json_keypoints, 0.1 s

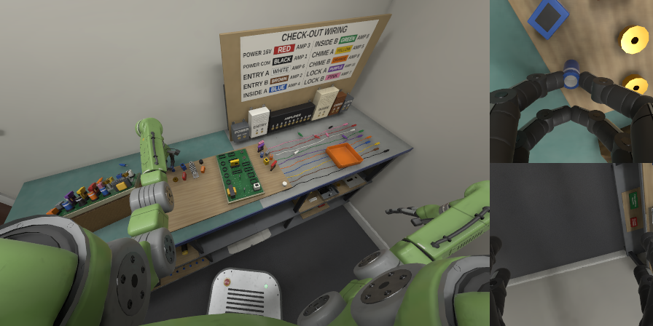R 319 -542 126, 0 0 -100, 98 20 0, 126, tips 18 -74 147, 18 74 147, -18 74 147, -18 -74 147. L 575 446 46, 0 9 -100, -100 -1 0, 8, tips 19 13 145, 18 -11 145, -18 -5 142, -18 5 142. Base. Camera 109 6 717, 61 5 -79, 9 -100 0
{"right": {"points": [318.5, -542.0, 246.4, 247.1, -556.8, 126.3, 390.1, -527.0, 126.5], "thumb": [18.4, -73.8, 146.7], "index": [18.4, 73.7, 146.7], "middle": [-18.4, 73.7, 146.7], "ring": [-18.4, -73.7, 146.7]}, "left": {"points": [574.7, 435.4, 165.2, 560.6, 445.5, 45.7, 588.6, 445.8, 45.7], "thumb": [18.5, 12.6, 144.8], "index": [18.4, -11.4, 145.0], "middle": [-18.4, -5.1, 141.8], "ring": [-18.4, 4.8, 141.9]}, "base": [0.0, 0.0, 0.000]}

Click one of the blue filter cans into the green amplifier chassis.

{"right": {"points": [318.2, -542.2, 246.4, 246.9, -556.9, 126.3, 389.9, -527.1, 126.6], "middle": [-18.4, 73.6, 146.7]}, "left": {"points": [574.6, 435.3, 165.6, 564.6, 445.5, 46.0, 584.6, 445.7, 46.1], "thumb": [18.6, -10.4, 132.1], "index": [18.4, 21.2, 125.0], "middle": [-18.4, 19.1, 126.2], "ring": [-18.4, -20.1, 126.4]}}
